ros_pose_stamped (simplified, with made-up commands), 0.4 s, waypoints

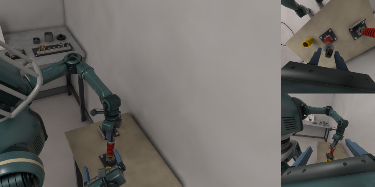R 325 -226 396, 9 98 -19, 90 0 43, 110. L 451 34 212, 1 -1 -100, 68 73 0, 43. Base. Camera 177 -742 1143, 36 69 -63, 92 -39 10
right_pose: {position: {x: 0.3246, y: -0.2255, z: 0.3964}, orientation: {x: -0.439, y: -0.636, z: -0.553, w: 0.311}}
right_gripper: {position: 0.1100}
left_pose: {position: {x: 0.4511, y: 0.0342, z: 0.2119}, orientation: {x: 0.365, y: 0.931, z: -0.001, w: 0.005}}
left_gripper: {position: 0.0429}
base: {forward: 0.0000, left: 0.0000, turn_left: 0.000}

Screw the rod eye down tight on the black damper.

right_pose: {position: {x: 0.3246, y: -0.2255, z: 0.3965}, orientation: {x: -0.439, y: -0.636, z: -0.553, w: 0.311}}
left_pose: {position: {x: 0.4509, y: 0.0343, z: 0.2123}, orientation: {x: -0.063, y: 0.998, z: 0.000, w: 0.001}}
base: {forward: -0.0008, left: 0.0006, turn_left: 0.000}
